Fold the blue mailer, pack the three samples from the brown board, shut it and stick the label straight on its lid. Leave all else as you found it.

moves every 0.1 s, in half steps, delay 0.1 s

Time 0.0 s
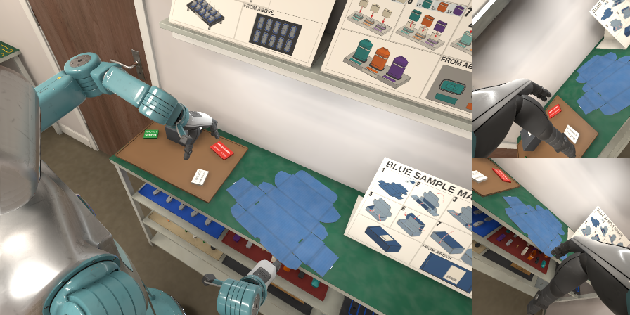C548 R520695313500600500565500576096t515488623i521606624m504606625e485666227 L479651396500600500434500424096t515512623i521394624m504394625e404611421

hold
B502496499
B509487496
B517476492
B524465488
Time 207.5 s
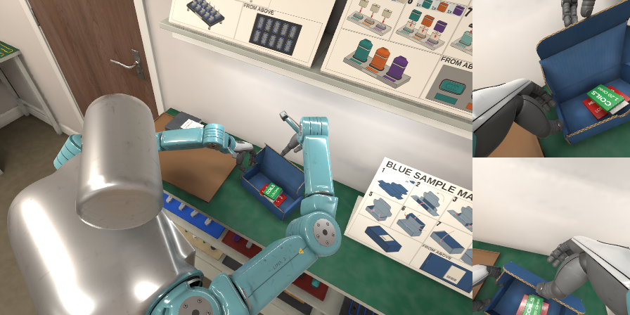C548 R551677417458590513571524566048t515516624i521578625m504579626e547645324 L517710425522595477436497424030t516473623i522429625m504429625e421684427

L502502501500500500500t499508501i499498501
Lt499508501
Lt499506501
hold
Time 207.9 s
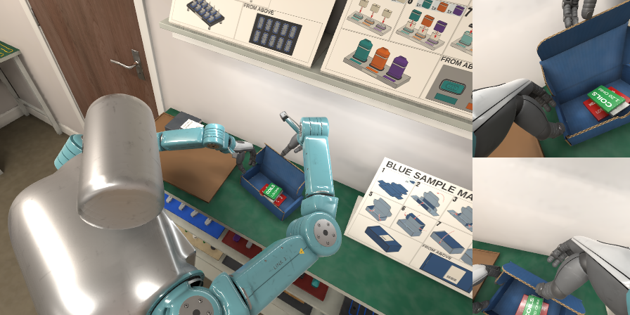C548 R551677417458590513571524566048t515515624i521578625m504579626e547646324 L517709425523595478436497423037t515479624i521427626m504428625e421684427

Li500501500
hold
R500504500 L497514495499502504500t500502501
R498508499 L494526492498502508500
R492518493 L492530491498502508500
R484528485 Li500502499
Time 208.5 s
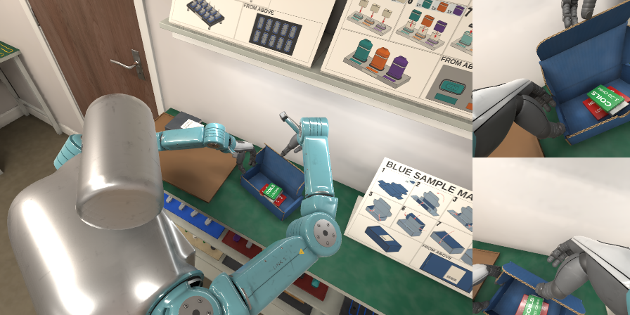C548 R550677417458590513571524566049t515515624i521578625m504579626e547647323 L517709425521595477435496424037t515479625i521426626m504428625e421684427

R480534482 Lt499503500
R480536482
R482538484 Li500504499
R487536488t499503500
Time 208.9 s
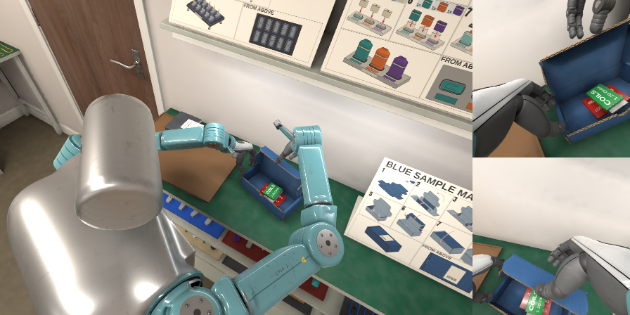C548 R546682413458590513571524566050t516513624i521578625m504579626e549651319 L517709425521595477435496424036t516478624i522425625m504428625e421684427

R492532491 Li499505500
R495530494t499504500i500498500m500498499 Li499506500
R493520494504500495500t500503500i500499500m500499499 Lt497504500
R490510491510500486500t500508500i500496500m500497500 Li499506500
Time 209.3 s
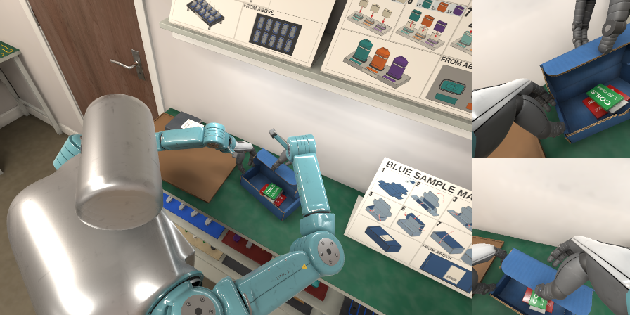C548 R544688411458590513571524566051t515513624i521578625m504578626e549655317 L517709425521595477435496424036t516478624i522426625m504428625e421684427

R491508489516500482500t500513498i500493499m500496499 Lt497503501
R492512491519500478500t501517498i500491499m500495499 Li499506500
R491518489524500474500t500517497i499491499m500494499 Lt497503501
R484524485527500471500t500517497i499491498m500494499e509532455
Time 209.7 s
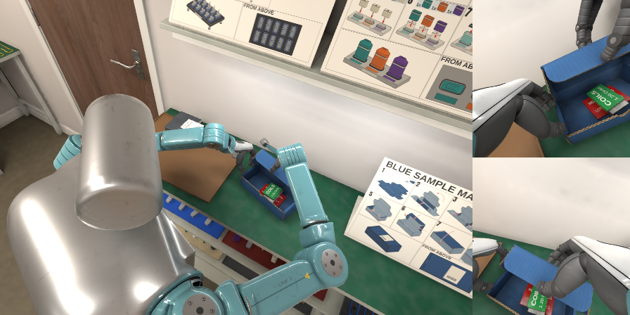C548 R542690409469592522573509568039t516520624i521573625m504575624e551659311 L517709425521595477435496424036t516478624i521427626m504428625e421684427

R477532479531500465500 Lt496503500i499507499
R472542473534500462500t501517496i500490498m500494499
R471550471537500461500
R472554473537500461500
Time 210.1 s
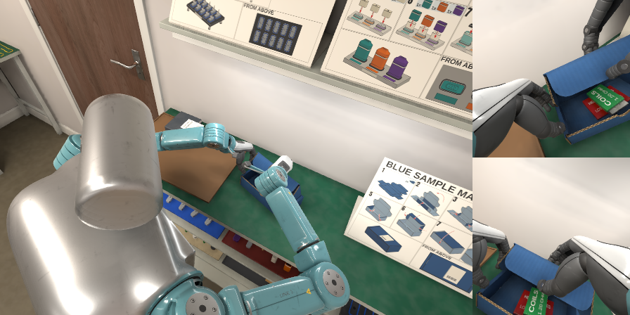C548 R538694406492590543571474566035t516522624i521571624m504572624e552667301 L517709425522595477435496424036t516479625i521427626m504428625e421684427

R477554479534500464500e469570457
R482552482530500469500e468560466 Li500507499
R487550488524500474500e469550472 Li500508499
R492548491521500479500e469542478 Lt496503500
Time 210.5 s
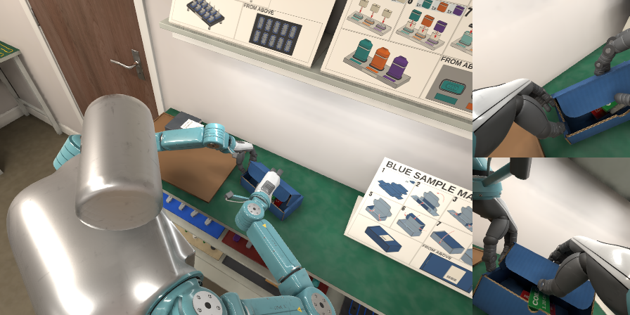C548 R533702401517572567557438553034t516522624i522571624m504572624e545684290 L517709425522595477435496424036t516479624i521427626m504428625e421684427

R495544494518500480500e471536485
R497542497516500482500e474530490
R500532500510500488500
R503520503
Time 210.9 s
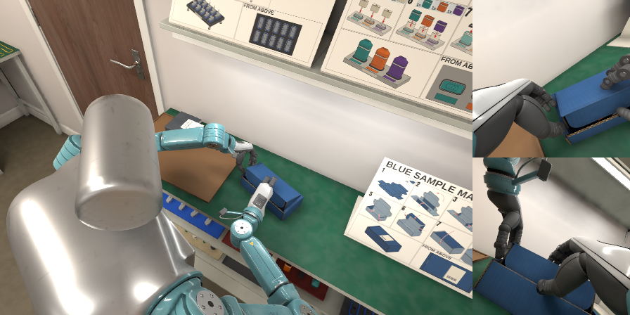C548 R532707400526560576548424544035t515522624i522571624m504573624e540689288 L517709425522595477436496424036t516479624i521427626m504428625e421684427

hold
L496530493496502507500i499508498
Lt495502500
Li499509498
